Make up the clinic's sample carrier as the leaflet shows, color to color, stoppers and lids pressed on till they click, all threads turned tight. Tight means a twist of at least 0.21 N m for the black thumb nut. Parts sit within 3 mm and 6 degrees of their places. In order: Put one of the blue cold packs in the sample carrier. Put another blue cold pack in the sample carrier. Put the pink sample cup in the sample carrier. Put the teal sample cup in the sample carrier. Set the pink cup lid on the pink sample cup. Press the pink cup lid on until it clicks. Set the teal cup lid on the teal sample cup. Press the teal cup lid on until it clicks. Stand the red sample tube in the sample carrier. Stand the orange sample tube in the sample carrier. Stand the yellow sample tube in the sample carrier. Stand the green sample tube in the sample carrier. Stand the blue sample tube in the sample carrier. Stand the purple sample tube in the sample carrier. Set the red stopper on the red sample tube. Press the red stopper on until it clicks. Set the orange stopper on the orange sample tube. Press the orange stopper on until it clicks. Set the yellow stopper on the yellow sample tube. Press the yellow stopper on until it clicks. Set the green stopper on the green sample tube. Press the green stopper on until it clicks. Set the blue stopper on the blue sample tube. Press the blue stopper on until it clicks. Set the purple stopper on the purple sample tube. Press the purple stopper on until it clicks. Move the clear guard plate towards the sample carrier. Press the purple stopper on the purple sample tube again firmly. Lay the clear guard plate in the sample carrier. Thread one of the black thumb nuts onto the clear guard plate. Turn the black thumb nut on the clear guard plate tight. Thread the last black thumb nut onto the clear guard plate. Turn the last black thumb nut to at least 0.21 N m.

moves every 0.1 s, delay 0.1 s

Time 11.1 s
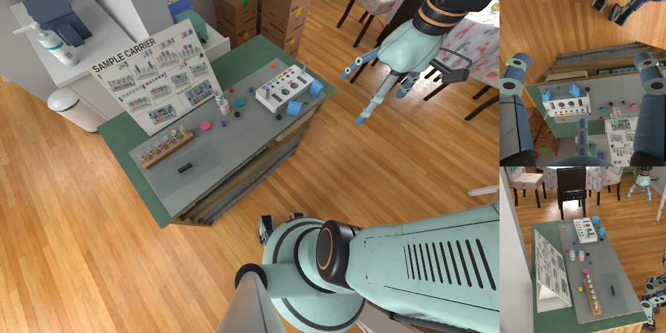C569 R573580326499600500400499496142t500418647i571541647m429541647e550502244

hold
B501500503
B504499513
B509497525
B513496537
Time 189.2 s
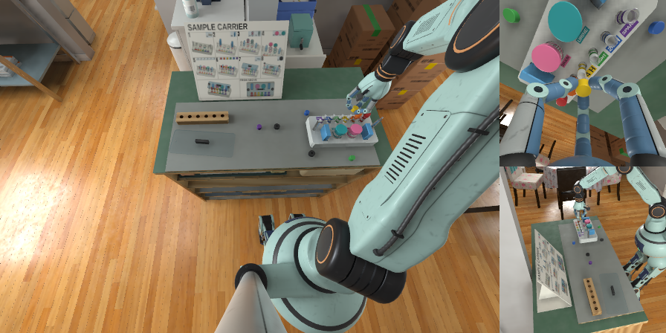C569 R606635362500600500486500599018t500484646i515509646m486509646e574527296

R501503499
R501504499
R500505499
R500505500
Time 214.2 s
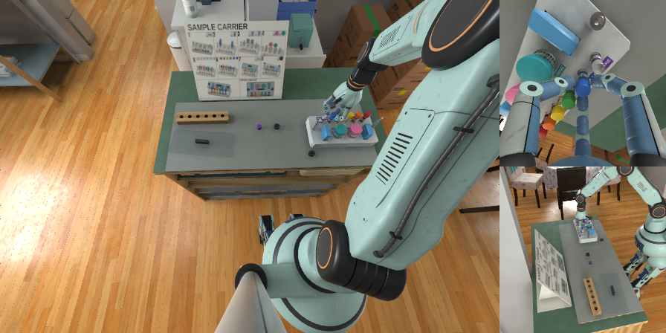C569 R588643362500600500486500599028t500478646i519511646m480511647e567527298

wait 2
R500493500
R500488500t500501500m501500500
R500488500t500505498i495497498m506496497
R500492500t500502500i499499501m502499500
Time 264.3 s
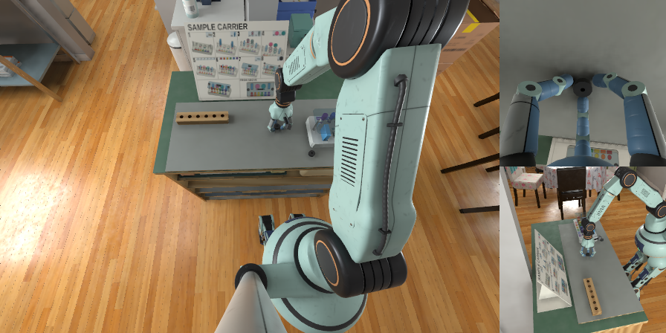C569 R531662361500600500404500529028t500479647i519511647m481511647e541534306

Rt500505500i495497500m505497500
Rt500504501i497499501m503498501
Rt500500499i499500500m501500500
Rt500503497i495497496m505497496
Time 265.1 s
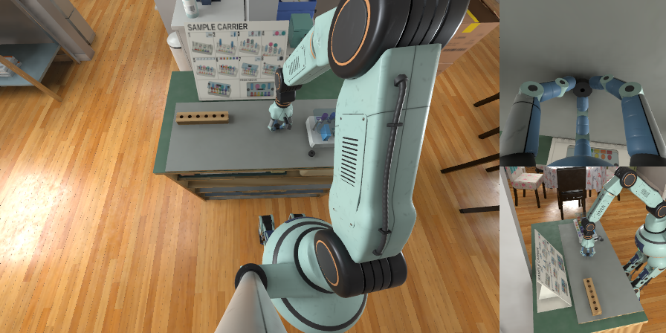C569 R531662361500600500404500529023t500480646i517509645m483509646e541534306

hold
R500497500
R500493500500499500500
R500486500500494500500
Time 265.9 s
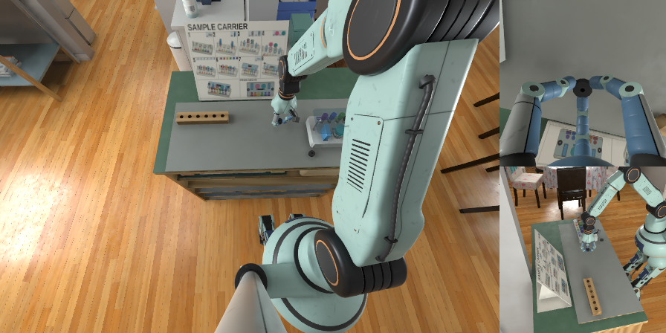C569 R534647360500600501400500503023t500481646i517509645m483509646e544525298

R525462495499474500500
R532469493499475500500
R536475492499475500500
R541481491499474500500
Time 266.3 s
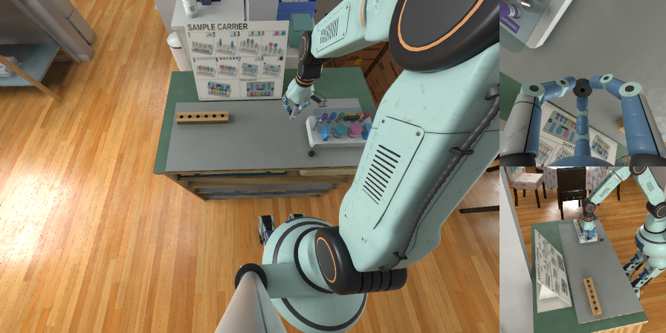C569 R547633357499600500407500464023t500481646i517509645m483509646e550518288

R542487492500475500500
R540492492500476499500
R536495492499478499500
R528497494499483499500
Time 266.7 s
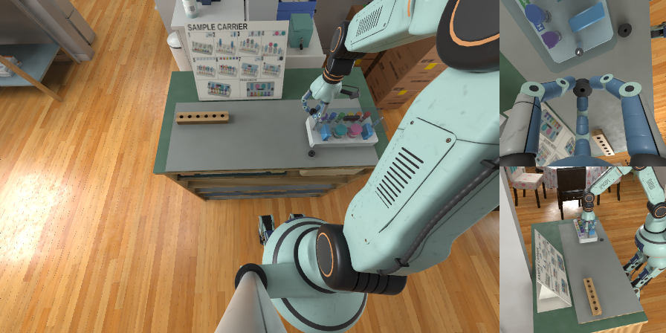C569 R565629354499600500426499433023t500481646i517509645m483509646e556515284

R520499496500489500500
R511500498500494500500
hold
R500500500500500499500
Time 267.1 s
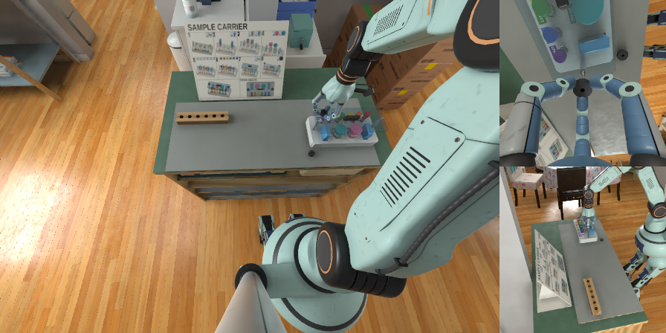C569 R570628353499600500433499425023t500481646i517509645m483509646e558515284

Rt500506498i494496498m508497498
hold
R500501500
R500502500
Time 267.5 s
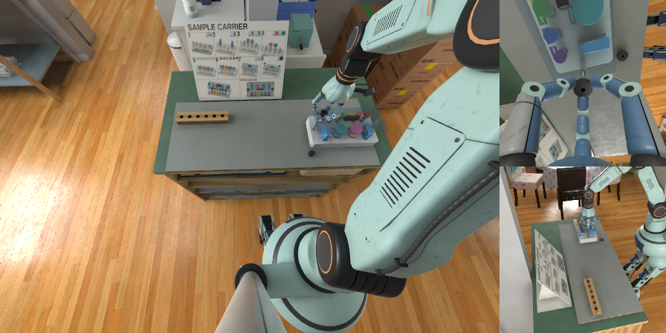C569 R570629353500600500433500426023t500481646i517510646m483510646e557515284

R500502500
R500502499
R501503499
R501504499
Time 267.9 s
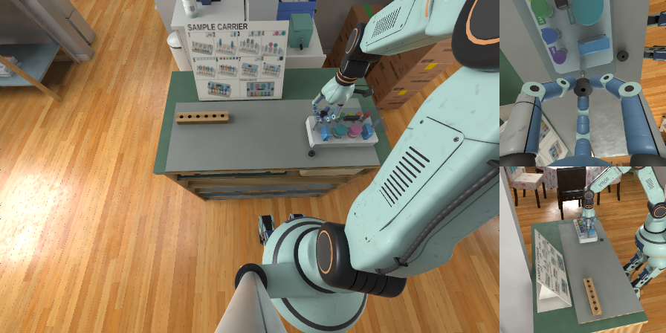C569 R570630352500600500433500426023t500481646i517510646m483510646e558515284

R500505499
R500505500t500505498i492496496m507495496
R500505500
R500505500
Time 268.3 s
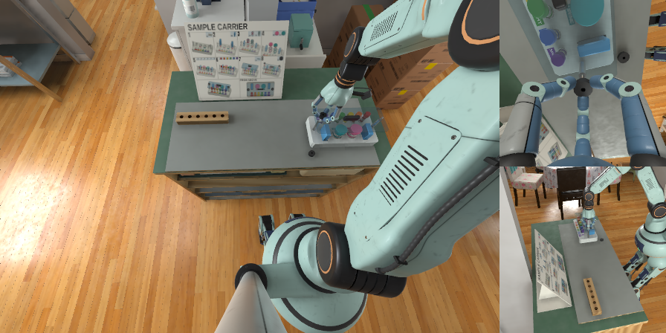C569 R570632352500600500433500426022t500481646i517509646m483510646e558516285

R500505500
R500505500
R500505500
R500505500
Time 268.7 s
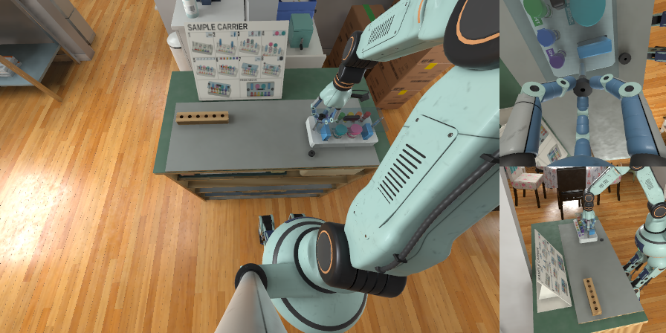C569 R570634352500600500433500426022t500481646i517510646m483510646e558516286

R500505500
R500505500
R500505500
hold
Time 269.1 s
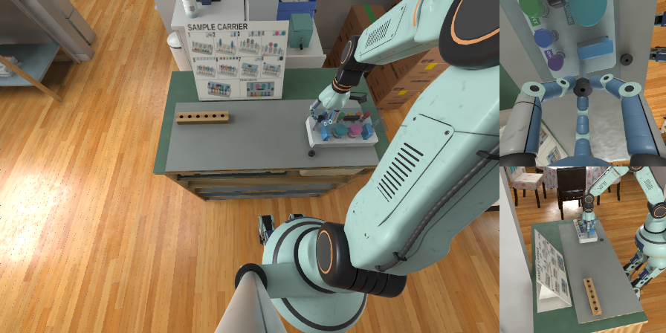C569 R570636352500600500433500426022t500481646i517509646m483510646e558517288

hold
R499501500500522500500t500507497i492495497m509495496
R499501500500543500500t500511495i488493494m513493493
R500501500500550500500i486493494m513492493
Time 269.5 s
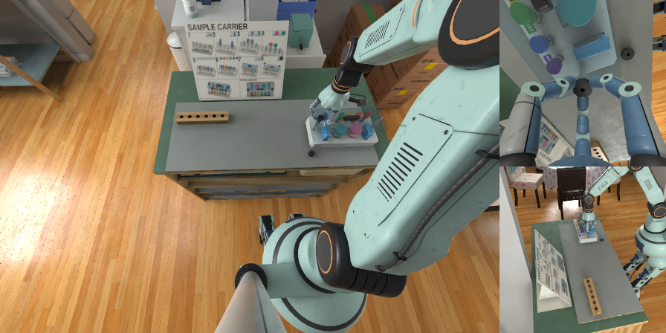C569 R570636352500600500413500450022t500481646i517509646m484510646e558517288

R500501500500552500500
R500500500500552500500i486494493
R499500500501552500500
R499500500501552500500
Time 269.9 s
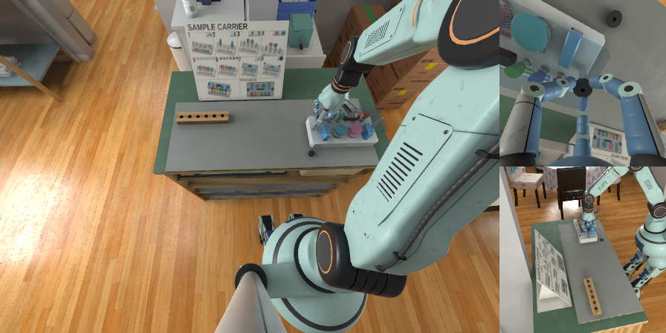C569 R570636352500600500403500526022t500481646i517509646m484510645e558517287

R500500500500552500500
R500500500500551500500
R499500500500550500500
R499500500500551500500
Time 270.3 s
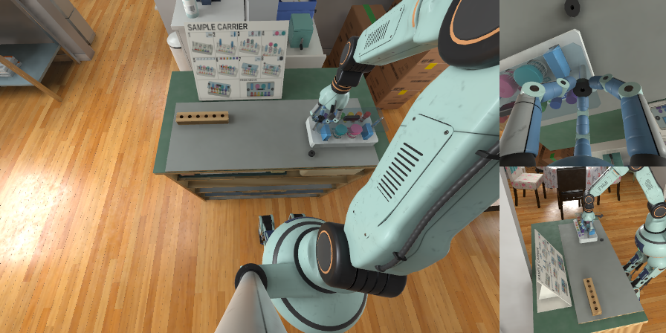C569 R570636352500600500450500586022t500481646i516509645m483509646e558517288

R500500500500551500500
R500500500501551500500
R500500500501551500500
R500500500500551500500
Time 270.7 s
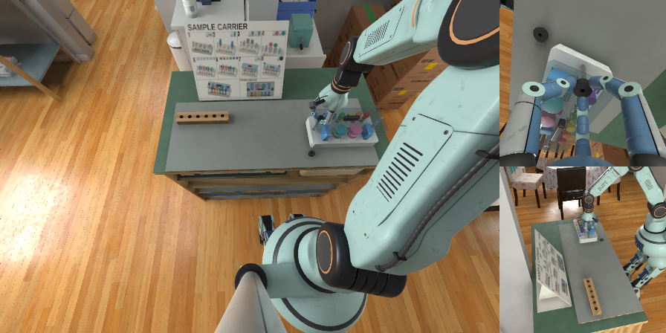C569 R570636352500600500525500597022t500481646i516509645m483510646e558517288

R500500500500551500500
R500500500501551500500
R500500500501551500500
R500500500500550500500
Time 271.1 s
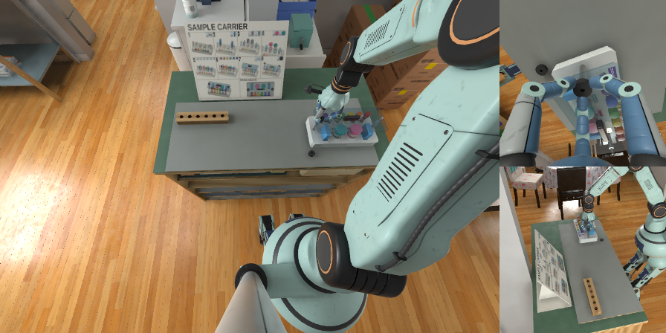C569 R570636352500600500586500551022t500481646i516509645m483510646e558517288

R500500500500552500500
R500500500500551500500
R500500500500551499500
R500500500500552499500
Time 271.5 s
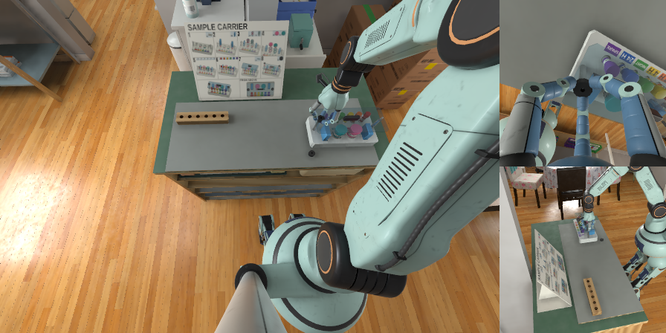C569 R570636352500600500597500476022t500481646i516509645m484510646e558517288

R500499500501552500500
R500499500501551500500
R500500500500551500500t500508496i490495495m510493495
R500500500500551500500t500503499i497498499m503498499
